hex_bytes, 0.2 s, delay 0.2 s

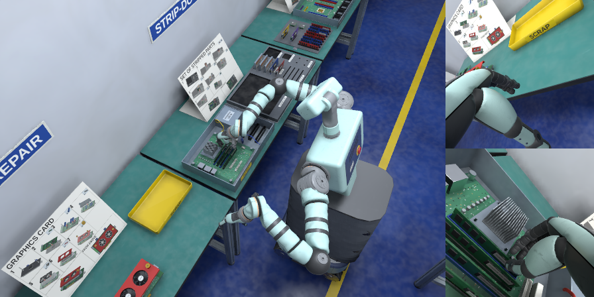R -84 1456 1096, 0 100 0, -87 0 49, 9, tips 13 29 105, 18 50 105, 3 50 106. L -40 1399 633, 0 100 0, 100 0 3, 81, tips 13 10 103, 18 -89 104, 3 -90 105. Base. Camera 1511, -5 80 59, 100 6 0

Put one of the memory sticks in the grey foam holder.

7FE7FF83E800800800E46800800800800800800800800800800800800800800800000800800800800800800800800800800800800
